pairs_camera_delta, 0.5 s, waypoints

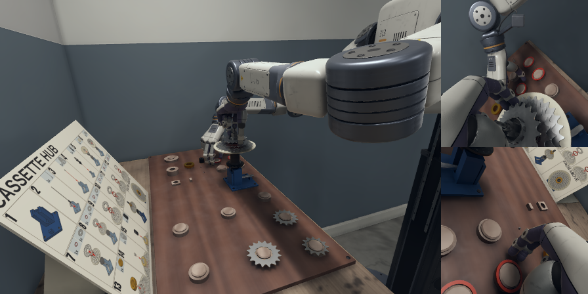R -18 48 927, 4 94 33, -53 30 -79, 54, tips 15 12 124, 24 81 126, 7 82 126, -10 40 66, -22 39 60. L 47 -31 715, 0 93 38, 23 37 -90, 70, tips 15 -3 124, 23 -87 125, 7 -89 125, -10 -43 56, -22 -42 51. Base. Camera 1210, -5 -94 -34

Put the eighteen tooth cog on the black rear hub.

R: position x=+0 y=+0 z=+0 grip=+1 thumb thumb_x=+0 thumb_y=+0 thumb_z=+0 middle middle_x=+0 middle_y=+1 middle_z=+0 ring ring_x=+0 ring_y=+0 ring_z=+0 little little_x=+0 little_y=+0 little_z=+0 | L: position x=+0 y=+0 z=+0 grip=+2 thumb thumb_x=+0 thumb_y=+2 thumb_z=+0 index index_x=+0 index_y=-2 index_z=+0 middle middle_x=+0 middle_y=-2 middle_z=+0 ring ring_x=+0 ring_y=+0 ring_z=+0 little little_x=+1 little_y=+0 little_z=+0 | base forward=+0 left=+0 turn_left=+0.0
